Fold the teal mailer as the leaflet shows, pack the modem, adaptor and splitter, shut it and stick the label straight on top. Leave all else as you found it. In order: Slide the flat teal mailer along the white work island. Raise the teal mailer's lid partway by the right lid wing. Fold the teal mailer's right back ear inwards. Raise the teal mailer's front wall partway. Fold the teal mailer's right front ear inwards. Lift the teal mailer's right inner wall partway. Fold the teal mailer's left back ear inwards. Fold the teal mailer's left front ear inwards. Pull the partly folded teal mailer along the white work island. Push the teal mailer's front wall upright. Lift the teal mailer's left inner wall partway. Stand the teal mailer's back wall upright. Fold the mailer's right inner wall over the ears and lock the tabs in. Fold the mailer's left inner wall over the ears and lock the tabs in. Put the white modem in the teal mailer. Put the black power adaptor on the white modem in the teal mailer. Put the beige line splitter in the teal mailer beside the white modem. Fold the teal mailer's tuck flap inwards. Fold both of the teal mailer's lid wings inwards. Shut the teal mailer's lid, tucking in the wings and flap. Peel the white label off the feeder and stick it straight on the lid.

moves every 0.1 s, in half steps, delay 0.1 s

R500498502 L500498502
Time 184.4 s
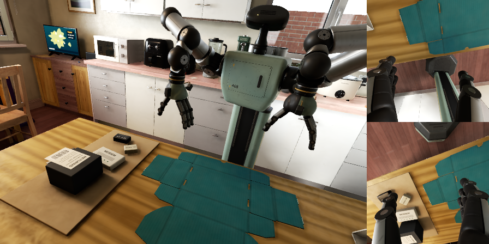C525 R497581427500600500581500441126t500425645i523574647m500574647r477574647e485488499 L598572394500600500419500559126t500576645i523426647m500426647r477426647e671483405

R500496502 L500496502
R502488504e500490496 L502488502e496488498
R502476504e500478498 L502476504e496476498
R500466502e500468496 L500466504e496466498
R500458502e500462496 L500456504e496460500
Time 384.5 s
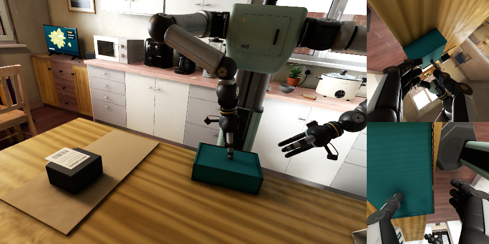C525 R557600413525597503521492597099t500438644i523555647m500554646r477555647e480499443 L606587396416554493472446421023t500521644i523481646m500480646r477479646e719497425

Rt500503501 L517494510524480498500
Rt500503501 L512496505518486498500
R500508504t500503501 L506496503
Rt500504502 L500498502502498500500
hold
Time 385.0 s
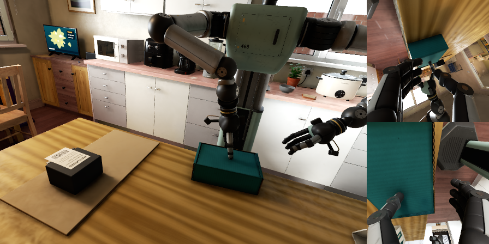C525 R557600413525597502521492597097t500439644i523555647m500554646r477555647e480499443 L609586397417556491481458411024t500522644i523480647m500480646r477480646e721496429

Rt500505502
hold
Rt500505501 L500498502
R499508506t500506501 L498498502504498502500
R499504506 L496498500509492509500
R499496506 L494496499516484520500
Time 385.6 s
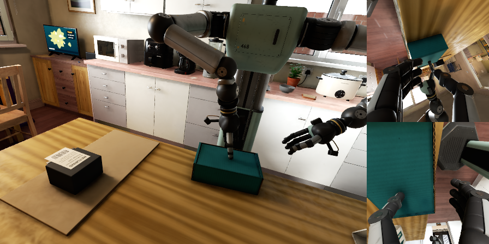C525 R557600413525597502522492597096t500440645i523555647m500554646r477555647e480499443 L608586397416554491485461409024t500522644i523480647m500480646r477480646e721496428

R499484506t500506501 L490494497525474531500
R500468504 L486494495533468537500
R496452504t500501500 L484494495536466544500
R487450507500500502500t500499499 L484494495538464544500
R477458514497502506500t500498499e487464509 L484496496538464544500
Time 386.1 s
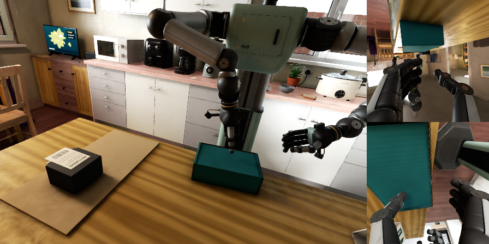C525 R556591413525597504521490597092t500445646i523555647m500554646r477555647e478494444 L605584394406527478521492402024t500522644i523480647m500480646r477480646e717504424

R462468520495504508500 L482494496538462546500e472566481
R449478525493506509500 L480492494538462546500e467576487
R443484531493506511500 L482492494538462544500e465578491
R441486531491506513500 L480490494536462544500e460578494
R441488531491506513500 L482494496536462546500
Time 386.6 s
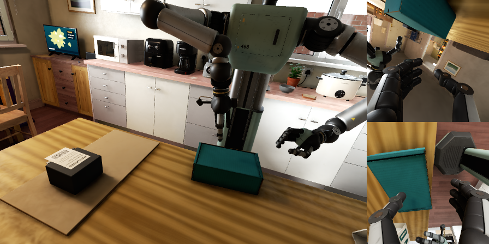C525 R542585420515599496527499596093t500443645i523555647m500554646r477555647e470487452 L600582392413501451545541421024t500522644i523480647m500480646r477480646e708523420

R441486529491506513500 L482492496534462545500e458592524
R441488529491508513500 L480492496532460545500e463598549
R443488529491508513500 L482492498528458547500e460600566
R441486529493506513500 L482492498528458547500e452600580
R441486529493506513500 L482492496528458547500e445596589
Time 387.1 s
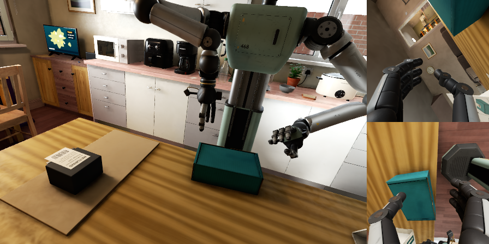C525 R526582427503599487533511594093t500443645i523555647m500554646r477555647e462483462 L596580390440487421540581457024t500522644i523480647m500480646r477480646e697549435

R445488527491506513500 L482492496528458547500e436590598
R449490525491506511500 L480492496530456547500e425584607
R462492520495504510500 L480490496530458547500e413574612
R477496514497502506500 L482488494528458547500e400560617
R489496505 L483488492528458547500e384548620
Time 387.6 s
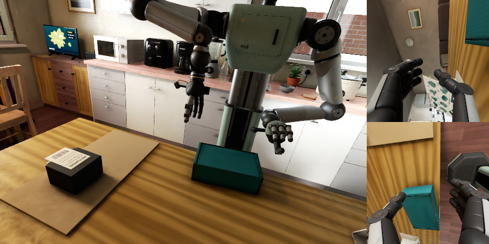C525 R514579433493598481535520592093t500443645i523555647m500554646r477555647e457481471 L592578388481495402509599493024t500522644i523480647m500480646r477480646e676570464

L483488492528460547500e368534616
L485488493528460545500e359516611
L485488493526462543500e349498604
L488490495521468536500e371488566
L494492497515476528500e418494514
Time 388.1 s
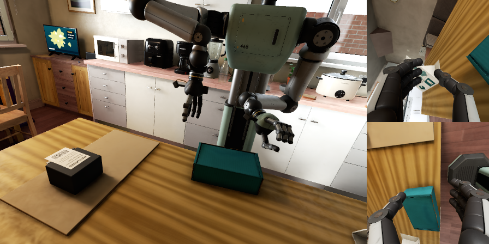C525 R514579433493598481535520592093t500443645i523555647m500554646r477555647e457481471 L589576386515519403468594513024t500522644i523480647m500480646r477480646e640573492

L498494498509488515500e461502484
L500496498503496506500
hold
L502498502
hold
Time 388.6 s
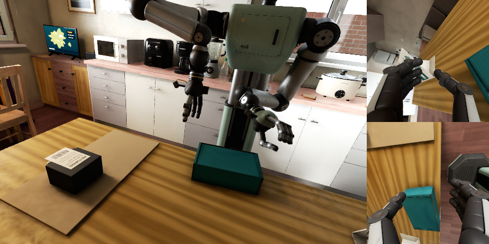C525 R514579433493598481535520592093t500443645i523555647m500554646r477555647e457481471 L588576385519524405460591515024t500522644i523480647m500480646r477480646e635573490

hold
hold
R506498501 L504498498
hold
hold
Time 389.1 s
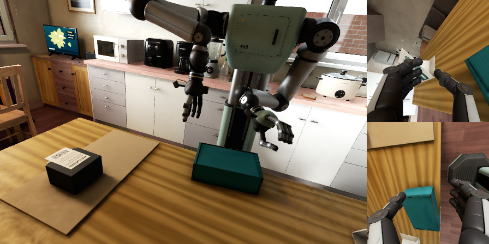C525 R514579433493598481535520592093t500443645i523555647m500554646r477555647e457481471 L588576385519524405461591515024t500522644i523480647m500480646r477480646e635573490

hold
R502500502
B500497500
B500492500
B500487500
L498498504 B500482500
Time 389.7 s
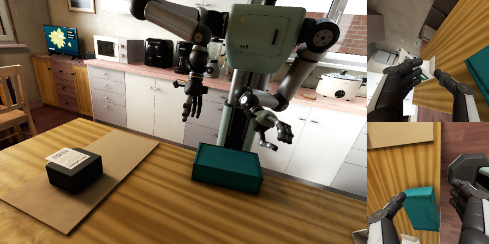C525 R513579433493598481535520592093t500443645i523555647m500554646r477555647e454481472 L587576385519524405460591515024t500522644i523480647m500480646r477480646e633573491

B500476500
B500471500
B500466500
B500461500
B500457500
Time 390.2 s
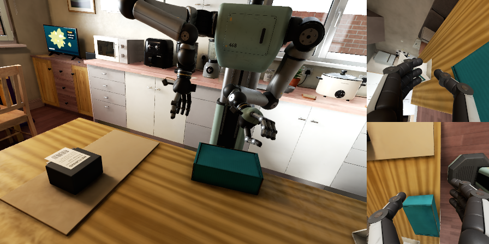C525 R498579439493598481535520592093t500443645i523555647m500554646r477555647e438481478 L572576391519524405461591515024t500522644i523480647m500480646r477480646e617573497

B500453500
B500450499
R502498502 B500446499
B500442500
B500440500
